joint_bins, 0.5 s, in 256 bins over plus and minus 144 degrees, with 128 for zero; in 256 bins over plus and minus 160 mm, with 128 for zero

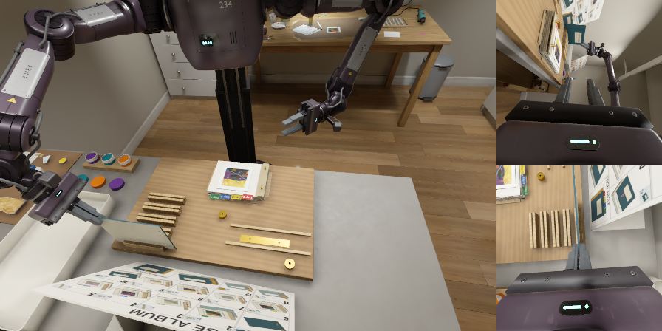R joints 102 35 -132 48 -46 56 -138, 655 -311 152, 9 50 -86, 98 -20 -1, 2. L joints 22 89 -91 118 38 44 -38, 336 195 132, 48 -88 0, 0 0 100, 30. Torso joints 791. Base. Camera 984 96 663, -68 -4 -73, 2 100 -8

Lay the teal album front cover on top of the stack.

132 128 127 130 125 130 128 0 131 129 131 132 119 128 126 69 128 128 128 128
